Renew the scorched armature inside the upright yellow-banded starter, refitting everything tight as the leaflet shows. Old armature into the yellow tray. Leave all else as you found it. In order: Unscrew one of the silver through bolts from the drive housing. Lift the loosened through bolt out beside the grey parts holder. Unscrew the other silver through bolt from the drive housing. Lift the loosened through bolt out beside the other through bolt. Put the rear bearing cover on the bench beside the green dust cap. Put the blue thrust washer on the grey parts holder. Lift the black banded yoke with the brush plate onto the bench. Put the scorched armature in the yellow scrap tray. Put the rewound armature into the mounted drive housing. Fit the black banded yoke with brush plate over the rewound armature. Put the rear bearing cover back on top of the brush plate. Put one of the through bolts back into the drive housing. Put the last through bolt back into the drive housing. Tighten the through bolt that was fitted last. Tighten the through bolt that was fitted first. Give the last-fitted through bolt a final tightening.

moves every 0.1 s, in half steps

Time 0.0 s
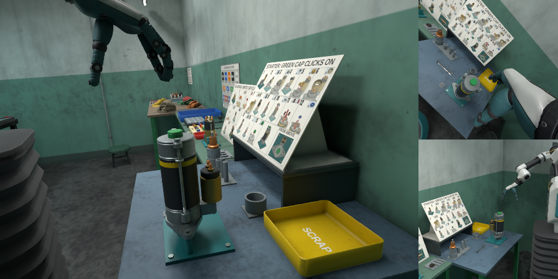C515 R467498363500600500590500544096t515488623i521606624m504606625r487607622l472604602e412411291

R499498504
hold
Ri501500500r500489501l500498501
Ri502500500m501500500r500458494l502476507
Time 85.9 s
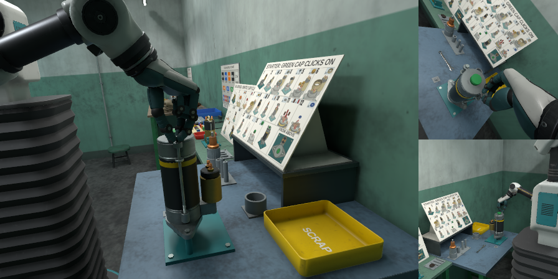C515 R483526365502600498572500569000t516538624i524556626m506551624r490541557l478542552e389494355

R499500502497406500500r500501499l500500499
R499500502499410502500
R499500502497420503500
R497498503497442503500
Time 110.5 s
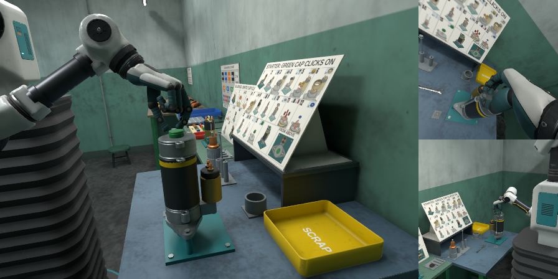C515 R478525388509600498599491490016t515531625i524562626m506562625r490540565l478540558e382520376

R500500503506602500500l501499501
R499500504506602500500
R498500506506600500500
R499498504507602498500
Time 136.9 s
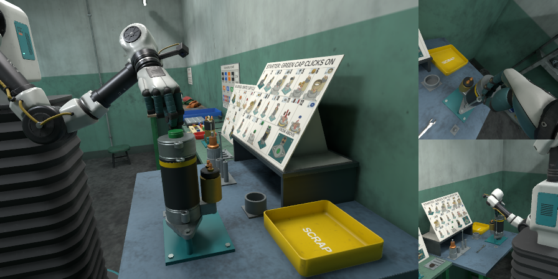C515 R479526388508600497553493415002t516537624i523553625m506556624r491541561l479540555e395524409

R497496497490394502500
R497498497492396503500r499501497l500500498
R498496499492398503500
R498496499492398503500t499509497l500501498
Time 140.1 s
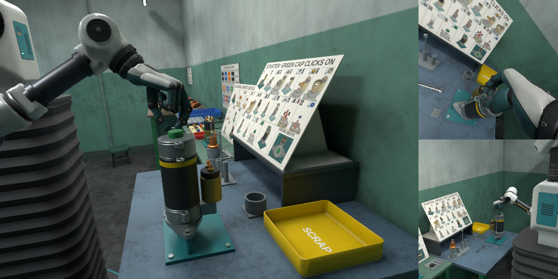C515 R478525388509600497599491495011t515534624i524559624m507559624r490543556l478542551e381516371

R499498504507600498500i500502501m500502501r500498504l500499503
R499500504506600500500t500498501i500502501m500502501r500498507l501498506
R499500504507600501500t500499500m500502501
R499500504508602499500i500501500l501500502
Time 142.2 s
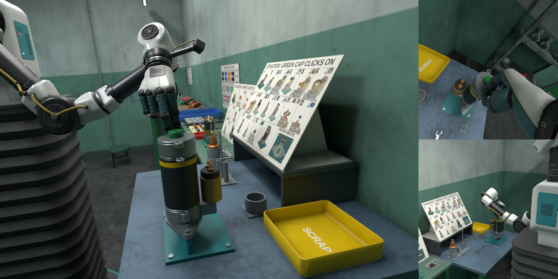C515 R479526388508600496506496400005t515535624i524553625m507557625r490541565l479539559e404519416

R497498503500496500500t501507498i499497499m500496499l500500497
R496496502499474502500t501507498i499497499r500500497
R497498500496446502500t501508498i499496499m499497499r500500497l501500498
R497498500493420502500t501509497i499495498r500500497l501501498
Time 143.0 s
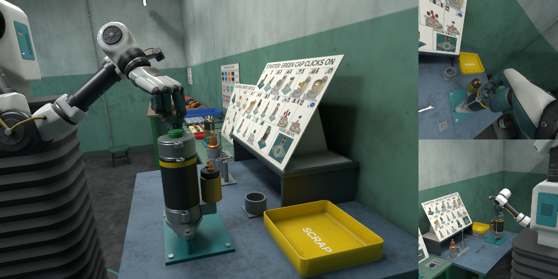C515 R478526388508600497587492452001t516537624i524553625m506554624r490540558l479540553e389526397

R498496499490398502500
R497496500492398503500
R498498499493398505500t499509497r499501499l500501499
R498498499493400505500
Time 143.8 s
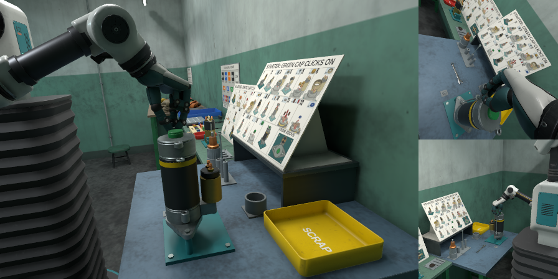C515 R478526388508600496559498581000t515538623i524553626m506555625r490543556l478542551e386503359

R500498497492398503500
R500498500492400503500i498493497m500496498
R500498500495414503500
R499498502495438503500
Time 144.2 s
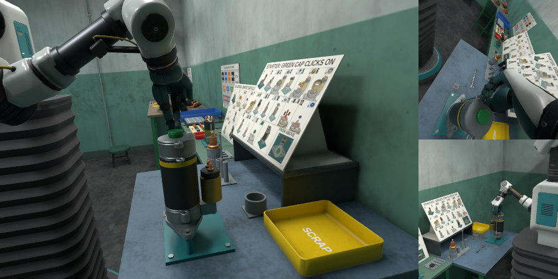C515 R478526388509600497498503600000t515538623i524552625m506555624r490543556l478542551e402501371

R497498500496468502500
hold
hold
R497494500500502500500t500507498i499495498m500498499
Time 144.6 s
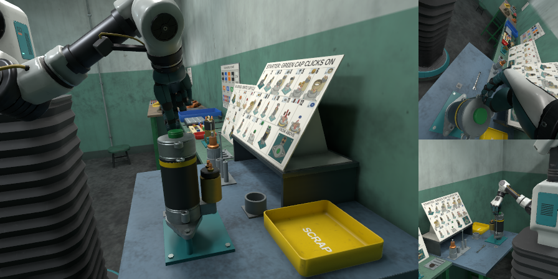C515 R478526388508600497489504599001t515538623i524552625m506554624r490543556l478542551e406501375

R497492500500508500500t500503499i499498499m500499500
R497492500501530498500t500499500i500501500m500501500
R497494500504556498500t500497500i500503500m500503500
R497494500505578497500t500495500i500504500m500504499
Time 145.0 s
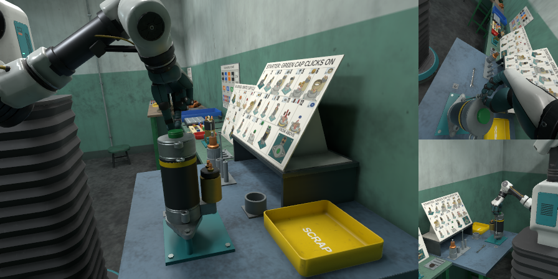C515 R478525388508600496517502599006t515536624i524555625m507558625r490543556l478542551e401502369

R497496500508592497500t500496500
R497496503508598497500t500499500i499502500
R499496504508596497500
R500498506510596495500
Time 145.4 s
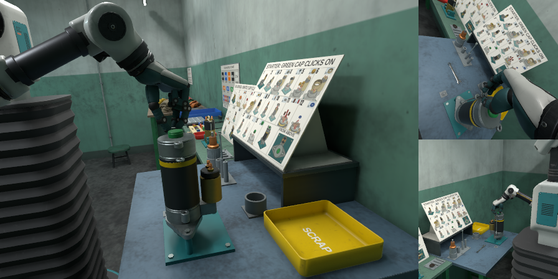C515 R478525388508600496577497564010t515534624i524559626m507560624r490543556l478542551e385502358

R500498506508594494500
R499498504508596497500i500500499
R500498503508600497500i500499499
R500498503507602498500
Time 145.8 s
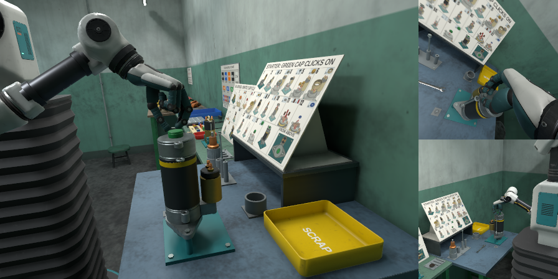C515 R478525388509600497600491499010t515534624i524558625m507560624r490543556l478542551e381515369

R499498504507602498500
R499498504507600498500t500499501i500504501m500501501r500500503l500499503
R499500504507600498500t500498501m500502501r500499503
R499500504506602500500r500498507l501498506
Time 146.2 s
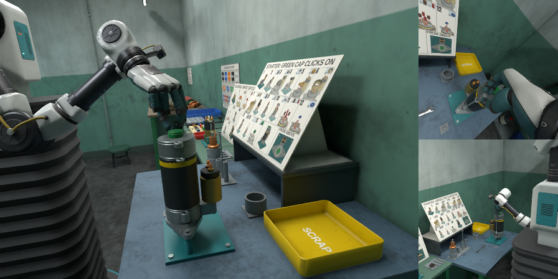C515 R478525388510600498573491432014t515533624i524561625m507561625r490542559l478541553e389526398

R500500506507600501500l500499503
R500498506507594501500r500500504l500500503
R499498504506582500500r500500502l500500502
R499500504503560500500r500500502
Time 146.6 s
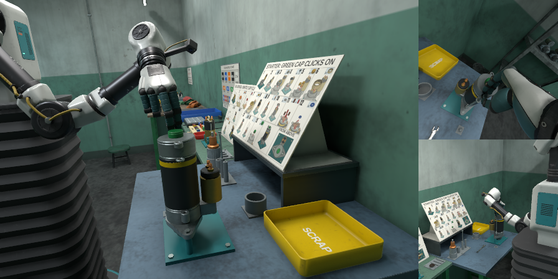C515 R479525388509600497518495402015t515532624i524562626m507562625r490541564l478540558e401521414

R497502503503538500500
R496500502502518501500r500500502l501500501
R496498502
hold
R499498502500500500500l500499501
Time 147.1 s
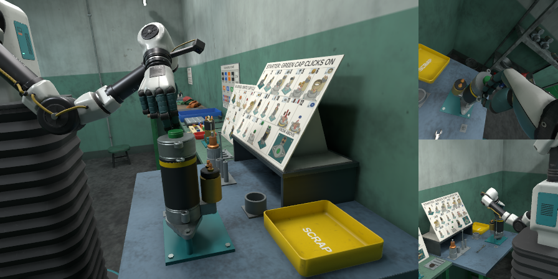C515 R478526388508600496505496400015t515532624i524562626m507562625r490541566l479539559e404519416

Ri500501500
Rt500504500i500496500m500497501
Rt500505500i500495500m500496501
Rt500505500i500494500m500496500
R497498503t501500500i500494500m500500499
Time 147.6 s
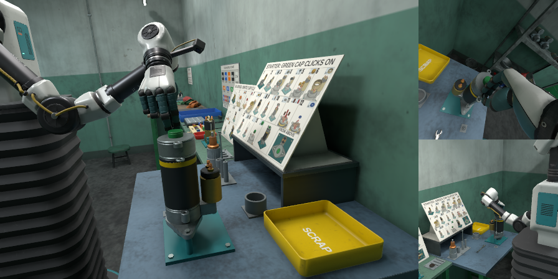C515 R479526388508600496505496400008t515534625i524556626m507559626r490541566l479539560e404519416

Ri500494500m500501500
Rt501504499i500499499m500498499
Rt500509498i499498498m500496499r500500498l500500499
Rt501511497i499497498m499495498r500500497l501500497
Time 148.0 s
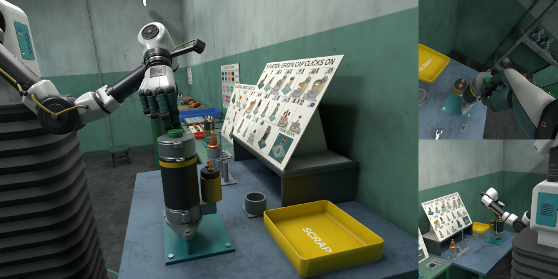C515 R479526388508600496505496400005t515536625i524554625m507557625r490541566l478539559e404519416

R499498502500498500500t501509497r500500497
R497496500497478500500t501509497i499496499r500500497l501501497
R496496499496452502500t501509497i499496498m500497499r500500497
R496498499495424503500t501510497i499496498r500500497l500500498
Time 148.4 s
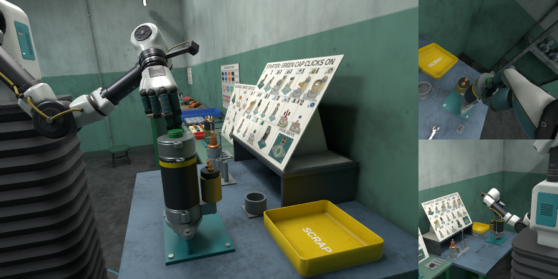C515 R479526389507600497528495404001t516538624i524553625m506555624r490541562l479540555e401521415

R497498497493406502500r500500497l500500498
R496498499492396501500l500501498
R496498499490394502500r500501497l500501498
R498498499490396502500
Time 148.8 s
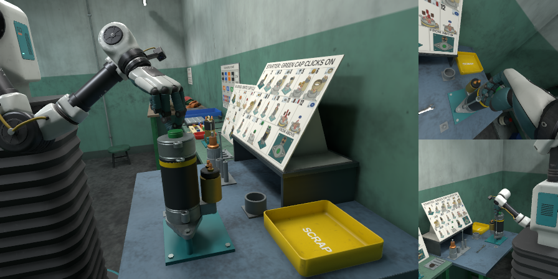C515 R478526388508600496586491449001t516538624i524554625m506555624r490541558l479540553e389526399

R498498499492396503500t499510497r500501498l500501498
R498498499492398503500
R498498499492398503500
R500498500493400505500i498494498r499501499
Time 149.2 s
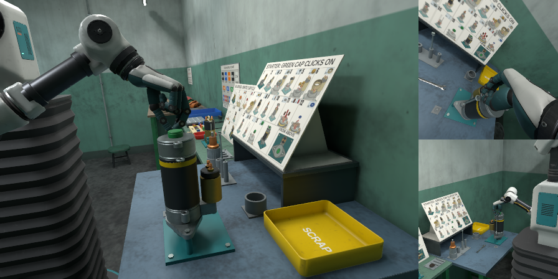C515 R478526388508600496599493511001t516539624i524554625m506555624r490542557l478541551e381515369

R500498500493402505500
R500498500495402503500
R500498500495404503500
R500498500493402502500
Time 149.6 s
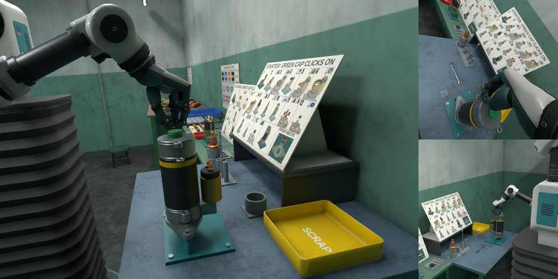C515 R478526388508600496562498579000t515540624i524555625m506555624r490542556l478541551e385503358

R502498501493398502500
R502498501492400503500i499495498m500497499r500501499
R502498501493412505500
R499498502495432503500
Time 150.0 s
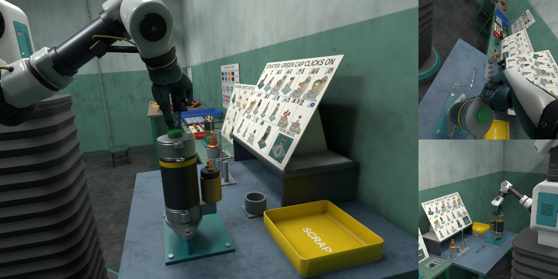C515 R478526388508600497500503600000t515539624i524554625m506555624r490543556l478541551e402501371

R497498503497462503500t499509497i498493498
R497498503499486502500
hold
Ri499496498
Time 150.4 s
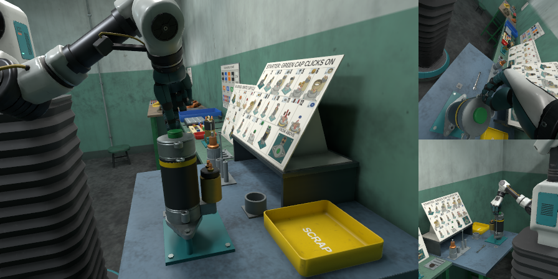C515 R478526388508600497489504599000t515539624i523553625m506554624r490543556l478541551e406500375

R499498502t500506498i499497499m500499500
R499494502498502499500t500502500i500499500
R499492502500512500500t500498500i500501500m500502500
R499494502501534498500t500496500i500503500m500504500
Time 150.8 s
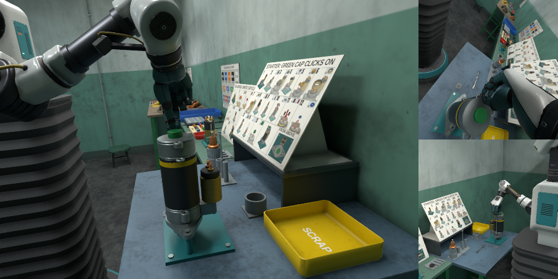C515 R479525388507600497495504600003t515537625i524555625m506556624r490543556l478541551e406501374

R497494500505560497500t500494500i500507500m500506500r500499501l500500501
R496496502507582495500i500507500m500506501r500498504l500500503
R496496502508594497500i500506500m500503501r500499503l500499503
R496496505508596497500i500503500r500499506l501498505
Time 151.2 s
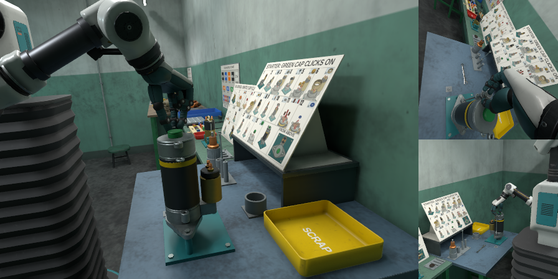C515 R478525387507600496553499585016t514532625i524563625m506562625r490542559l478541554e391502362

R496496505508596494500i499500500r500499505l500499503
R498498506508596494500i500499500r500500504l500500503
R500498506508596497500r500500502l500500502
R502498504508598497500r500500502
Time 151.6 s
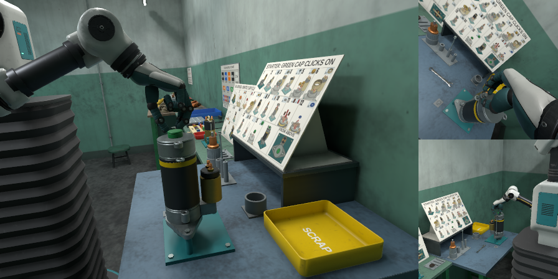C515 R478525388508600497595494531016t515532625i524563625m506562625r490541564l478540558e381507360

R500498503507600495500l501500501
R500498503507602495500l501500501
R499498504507600498500
R499498504507600498500
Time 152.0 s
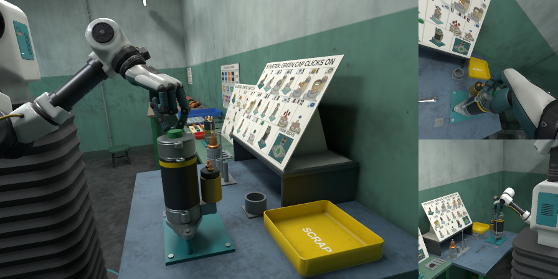C515 R478525388509600498591491460016t515532625i524563625m506562625r490541566l479540559e385524386

R499498504506600500500l500499501
R499498504507602501500
R499498504508600499500
R499498504506592500500
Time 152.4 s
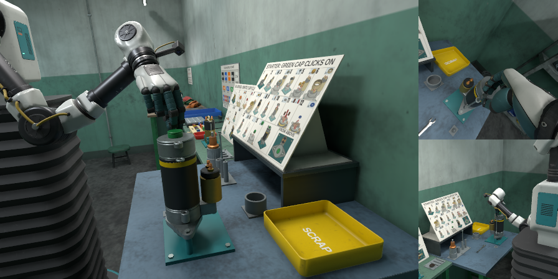C515 R478525388509600498541494409016t515532625i524563625m506562625r490541566l478539560e396524409

R499498504504580501500
R499500504503556500500
R497502503503534500500
R496500502502516501500
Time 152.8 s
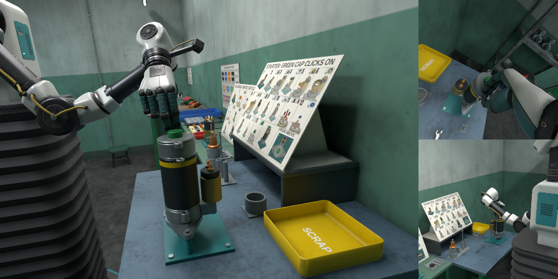C515 R479526388508600497506496400016t515532625i524563625m506562625r490541566l478539560e403519416

Rm501501500
hold
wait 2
Rt500506500i500495500m500495500
hold
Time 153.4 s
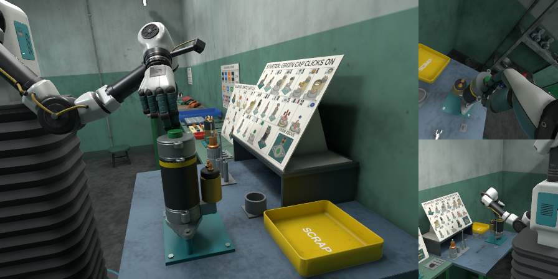C515 R479526388508600497505496400011t515534625i524560626m507560625r490541566l478539560e404519416

Rt500506500i500494500m500495500
Rt500501499i500494500m500495500
Ri500494500m500495500
Rt500502499m499500500
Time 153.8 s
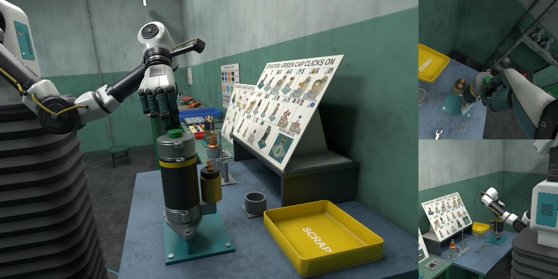C515 R478526388508600497505496400004t515535624i524554626m507555626r490541566l478539560e404519416

Rt501508498i499499499m499499499l501500499
Rt501512497i499499498m500499498r500500498l501501498
R497498503498496499500t501510498i499498499m500498499r500500497l501500497
R497498500497474500500t501510498i499497499m500497499r500500497l501500497
